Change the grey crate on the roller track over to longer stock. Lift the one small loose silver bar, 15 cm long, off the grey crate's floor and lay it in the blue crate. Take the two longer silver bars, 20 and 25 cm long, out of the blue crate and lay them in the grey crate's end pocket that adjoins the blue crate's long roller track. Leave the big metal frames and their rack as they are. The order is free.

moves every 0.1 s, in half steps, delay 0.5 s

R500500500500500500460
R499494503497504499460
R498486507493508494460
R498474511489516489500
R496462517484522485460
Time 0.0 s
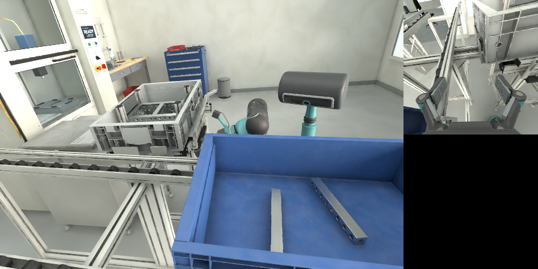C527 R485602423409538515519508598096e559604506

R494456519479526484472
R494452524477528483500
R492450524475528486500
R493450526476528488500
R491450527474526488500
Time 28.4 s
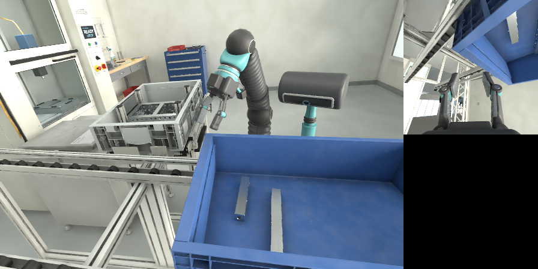C527 R500561384454580463569506428050e550590462

R556558417500474500500
R557566425499474498500
R556572434499472498500
R555576447497472499500
R551576460497474499500
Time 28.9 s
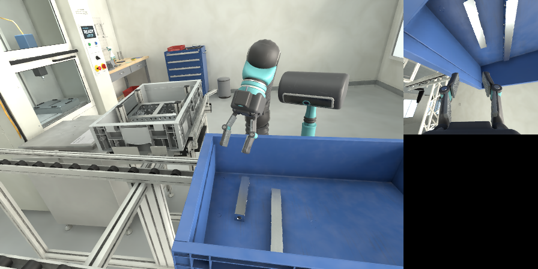C527 R515569363462581455582506443050e548589458

R541562474498480501500
R529542485500486500500
R514524493499492498500
R507512495
R501504497
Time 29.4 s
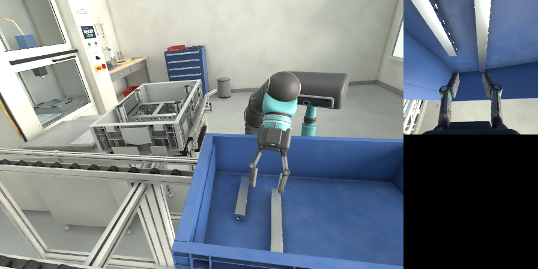C527 R531589345475580446594506466050e547590461

hold
hold
hold
R498514501
R498530501
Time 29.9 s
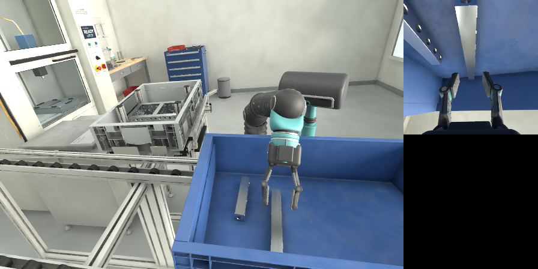C527 R535595343479580444596506472050e547590463

R498544501
R496548501
R496540501
R498528501
R498514501
R499506503
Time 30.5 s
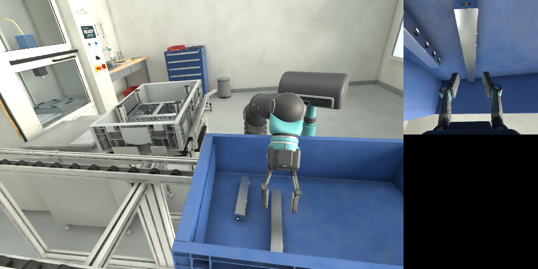C527 R535598343479580444596506472050e547590464

hold
R500500500
hold
hold
R500500500500500500460
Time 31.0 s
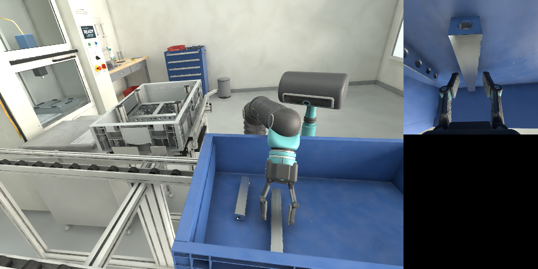C527 R534607343479580444596506472050e547590467

R500500500500500500460
R500500500500500500460
R500500500500500500460
R500500500500500500468
hold
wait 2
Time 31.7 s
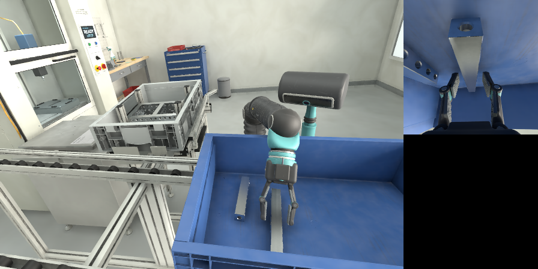C527 R534608343479580444596506472047e547590468

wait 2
R500484500
R500464500
R495446504498502501500
R491438505498504501500
R493452505
R496474501498502501500
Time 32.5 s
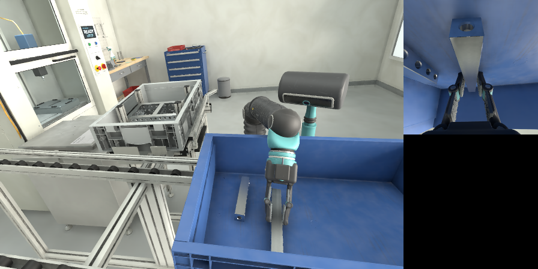C527 R534608343479580444596506472025e547590467

R498488501
hold
hold
hold
R493478505498504501500
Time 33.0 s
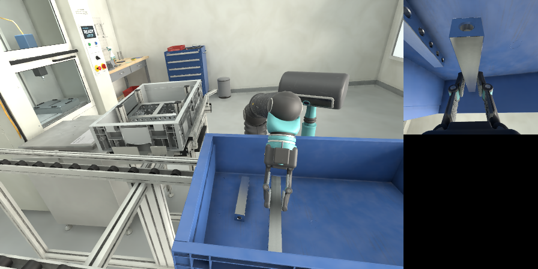C527 R533596344478581445595506471025e547590463

R485456512498506501500
R476430522498510501500
R466412530496516501500
R459406543496520501500
R455412555496520501500
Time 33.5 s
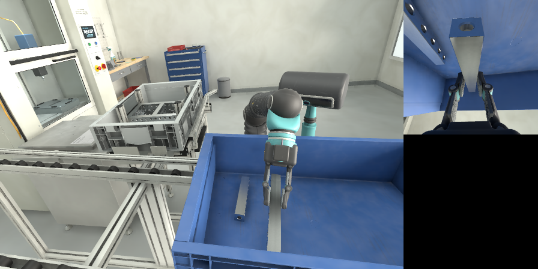C527 R533594344477580445595506470025e547590463

R450424566494520502500
R445434574495522504500
R439448583497524503500
R435460584498524501500
R432470587500524500500
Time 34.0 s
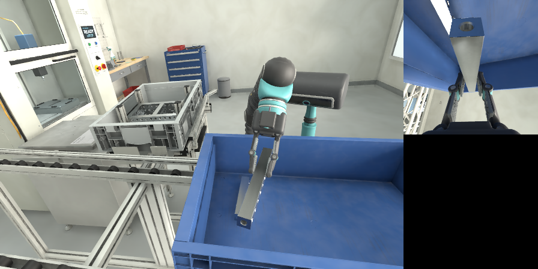C527 R525574352470579447590506458025e547589458

R430480586501526502500
R427486589501526502500
R427490589500524500500
R426494588500524500500
R426496588501526502500
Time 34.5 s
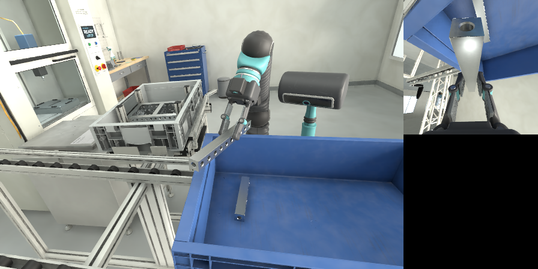C527 R509560372459578452580505440025e548590459

R427498589503526501500
R426500588503526501500
R426502588501526502500
R426502588501526502500
R426502588500524500500
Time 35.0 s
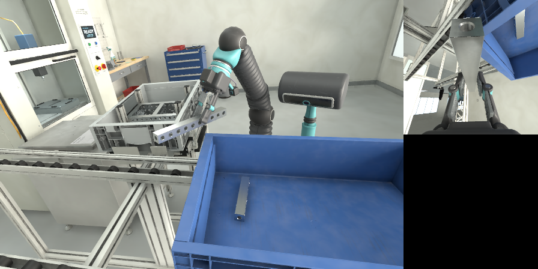C527 R488557398450578463563504423025e554590463

R426504588500524500500
R426506588501526502500
R425508586501526502500
R425508586501524502500
R423512586501524502500
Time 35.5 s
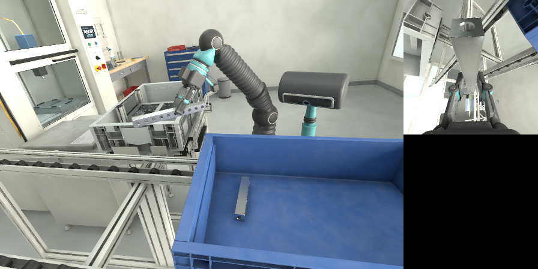C527 R470558419444578474547505412025e556590459

R423516586501526502500
R425520586501526502500
R426530581501524502500
R428540576500524500500
R432554570499524498500
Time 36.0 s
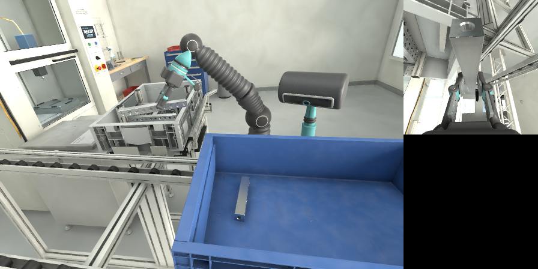C527 R449560444439578488524504403025e545589454

R437566564501522497500
R448582556501520497500
R464594546500518496500
R484600536499516498500
R495604527499512498500
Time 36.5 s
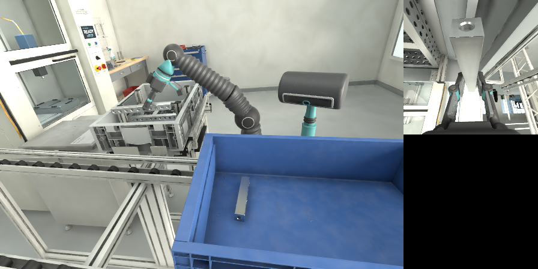C527 R430570465439579501502504400025e535590456

R504592518500508500500
R505578509
R506554504500502500500
R503534501
R502516499
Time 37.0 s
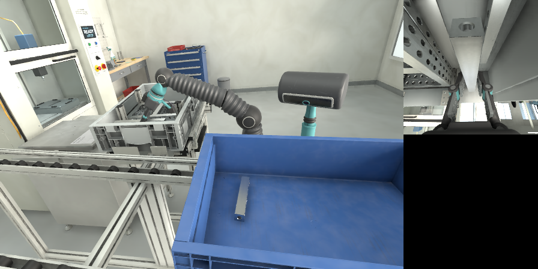C527 R421592476442581510488504401025e539590456

R502506499
hold
hold
R500502500502500499514
R500502500502500499509
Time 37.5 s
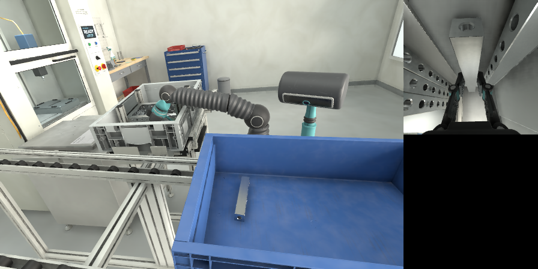C527 R422608478442581512485504401025e547589454

R500502500500500500500
hold
hold
hold
hold
hold
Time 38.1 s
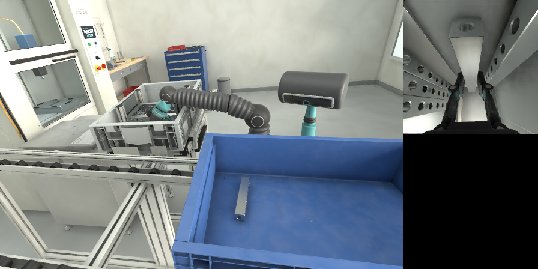C527 R422609478443581512485505401029e547589454

R500482500
R499460498
R498432494
R496414489
R498404484501500502500
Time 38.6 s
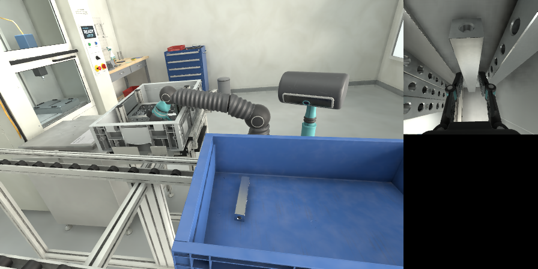C527 R422609478442581512485504401034e547589454

R504402477500500504500
R515404471500500506500
R522412468500500506540
R526428471502500506540
R521448475501498504540
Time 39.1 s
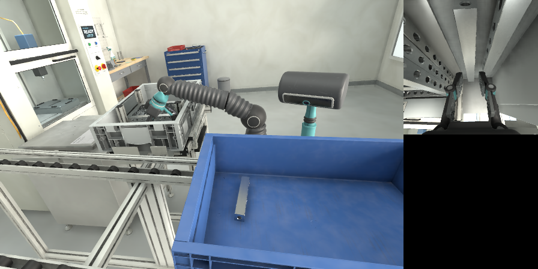C527 R422595477442581512485504401034e542590455

R513468484499500503540
R506484493498500501540
R501496497500500500540
R500500500500500500534
hold
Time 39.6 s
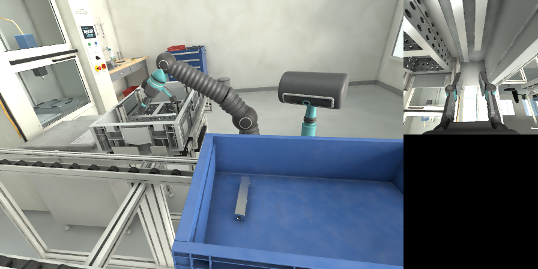C527 R427570469439578513485505401034e533590455

hold
hold
hold
hold
hold
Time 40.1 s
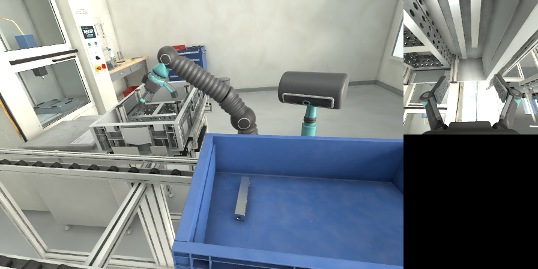C527 R428567467438577512485504401096e532590455

hold
hold
hold
hold
hold
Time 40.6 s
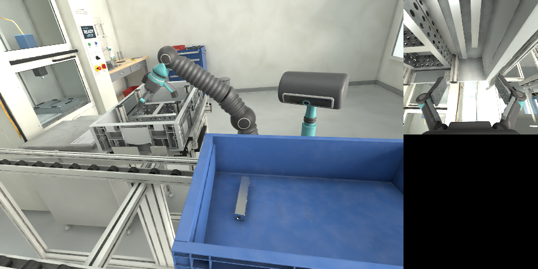C527 R428567467438577512485504401096e532590455

hold
hold
hold
hold
hold
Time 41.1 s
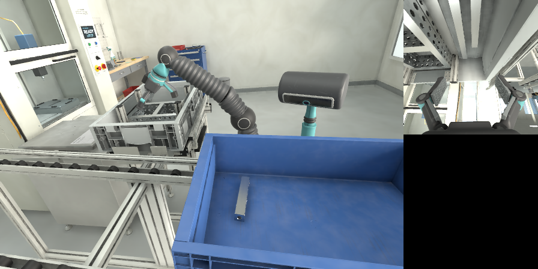C527 R428567467438577512485504401096e532590455

done
